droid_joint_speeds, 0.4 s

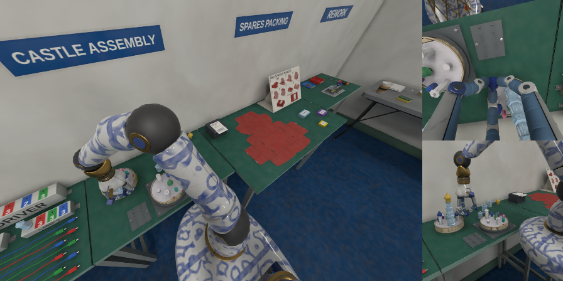R joints -22 28 19 102 -11 51 -5, 432 275 130, 0 1 -100, 65 76 1, 17, tips 0 -16 147, 14 9 147, -15 9 147. Torso joints 515. Base. Camera 6 106 739, 56 -39 -73, -57 -82 0

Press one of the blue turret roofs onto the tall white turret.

[0.53, -0.27, -0.05, 0.34, 0.11, -0.08, -0.60, 0.99, 0.000, 0.000, 0.000, 0.000, 0.000, 0.000, 0.000, 0.000, 0.000, 0.000, 0.000, 0.000, 0.000]
